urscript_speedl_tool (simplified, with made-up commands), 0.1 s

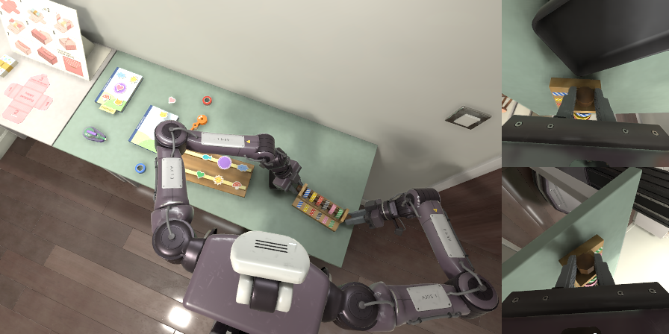R 379 1106 164, -74 66 -11, -43 -59 -69, 28. L 187 1105 285, 49 83 -27, 53 -4 85, 28. Base. Camera 1151, 1 95 32, 100 -1 0

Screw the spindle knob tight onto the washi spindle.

right: speedl(in_tool([-0.004, 0.000, -0.002, -0.41, 0.01, 0.27]), a=5)
right: rq_move(214)
left: speedl(in_tool([0.000, -0.006, -0.001, -0.20, 0.00, 0.17]), a=5)
left: rq_move(210)
set_base([0.000, 0.000, 0.00])
